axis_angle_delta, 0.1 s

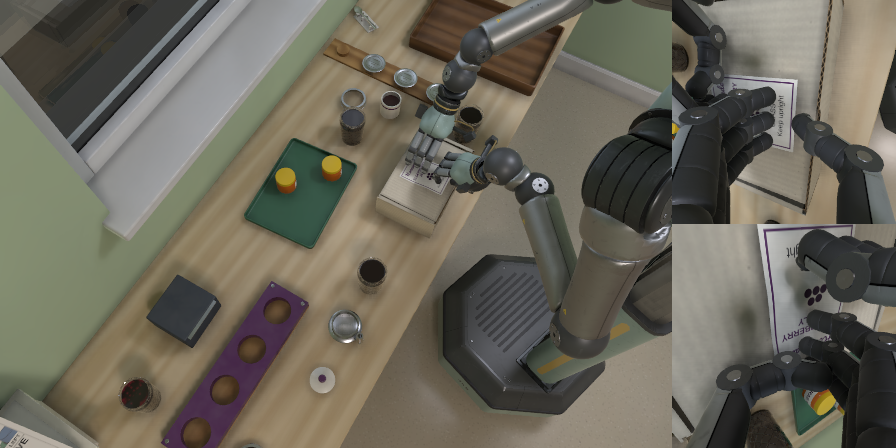R 477 147 87, -14 49 -86, -32 80 51, 0, tips 0 22 108, 23 27 146, 0 20 144, -23 24 147. L 386 142 113, 47 -5 -88, -85 -29 -43, 14, tips 0 16 145, 23 -16 146, 0 -16 147, -23 -16 147. Base. Camera 57 777 1288, 32 -27 -91, -65 -76 0

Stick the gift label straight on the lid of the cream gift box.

right position: 0.0 0.0 -0.5; rotation: -0.96 -0.19 -0.21 0.7; thumb: 0.0 0.0 0.0; index: 0.0 0.0 0.0; middle: 0.0 -0.3 0.0; ring: 0.0 0.0 0.0
left position: -0.1 0.0 -0.1; rotation: -0.41 0.91 0.05 0.6; gripper: 1.6; thumb: 0.0 0.2 0.0; index: 0.0 0.0 0.0; middle: 0.0 0.0 0.0; ring: 0.0 0.0 0.0
base: 0.0 0.0 0.0
